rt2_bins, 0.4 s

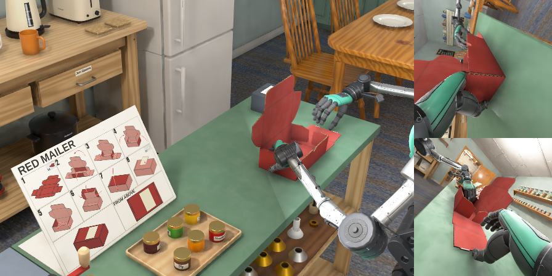R 512 -238 855, 20 55 -81, 28 76 59, 57, tips 15 11 124, 21 83 125, 4 83 125, -12 84 121, -28 86 109. L 547 101 837, 59 -12 -80, 3 99 -12, 5, tips 12 -38 123, 21 -56 123, 5 -58 124, -13 -60 122, -27 -62 109. Base. Camera -76 1454 1805, 47 -72 -50, -83 -55 1

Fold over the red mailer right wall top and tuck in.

0 128 129 128 128 128 128 95 128 127 129 128 128 128 128 128 128 128 128 128 128 128 128 128 128 128 128 128 128 254 128 128 128 128 128 128 128 128 128 128 128 128 128 128 128 128 128 128
